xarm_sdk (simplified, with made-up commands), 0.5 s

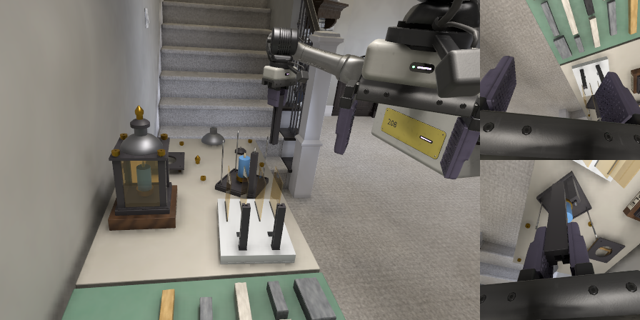R 372 -246 361, 1 0 -100, 90 44 1, 20. L 498 383 483, 0 0 -100, 77 -64 0, 94. Base. Camera 741 629 603, -26 -86 -43, -96 26 7
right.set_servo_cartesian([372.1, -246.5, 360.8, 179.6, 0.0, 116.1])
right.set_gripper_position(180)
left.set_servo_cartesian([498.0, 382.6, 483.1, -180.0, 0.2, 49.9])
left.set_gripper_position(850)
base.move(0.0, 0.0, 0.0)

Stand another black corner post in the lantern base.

right.set_servo_cartesian([337.3, -373.9, 365.2, 179.9, 0.0, 138.1])
right.set_gripper_position(95)
left.set_servo_cartesian([498.2, 382.7, 483.1, -179.9, 0.2, 49.9])
